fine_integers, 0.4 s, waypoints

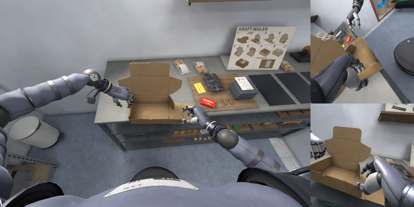R 409 -169 948, 35 55 -76, 93 -7 37, 16, tips 14 25 124, 15 69 126, 7 43 74, -10 40 66, -21 39 59. L 498 142 932, 0 0 -100, 7 100 0, 26, tips 15 -26 124, 21 -67 126, 4 -67 125, -12 -68 121, -27 -70 109. Base. Head -4 56. Camera 120 -4 1500, 56 -4 -83, -6 -100 0
40913,-16872,94777,-19504,-20424,-10227,1623,1443,2509,12409,1484,6945,12554,666,4318,7377,-971,4005,6602,-2099,3886,5948,49841,14230,93238,-1049,-31384,1,2638,1514,-2591,12407,2068,-6730,12555,420,-6729,12519,-1230,-6806,12148,-2717,-7015,10901,0,0,0,-626,9785

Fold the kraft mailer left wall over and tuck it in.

40968,-16923,94739,-19504,-20418,-10224,1610,1452,2500,12411,1469,6907,12551,661,4330,7400,-977,4004,6548,-2073,3884,5948,49752,13230,91185,-912,-31387,0,2632,1527,-2589,12407,2064,-6783,12549,424,-6777,12498,-1224,-6871,12160,-2723,-6998,10900,0,0,0,-613,9779
